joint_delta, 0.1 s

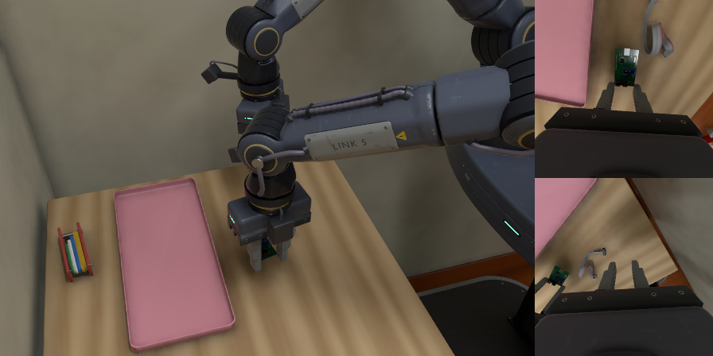R joints -7 44 -2 80 -18 63 49, 540 -174 88, -7 4 -100, -56 -83 0, 28. L joints -11 63 14 62 -33 66 -45, 593 26 45, 0 -2 -100, -99 -17 0, 34. Torso joints 477. Camera 748 563 675, -21 -73 -65, -96 28 0

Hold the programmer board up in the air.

R493504500499501500507500 L587435557567548462422467
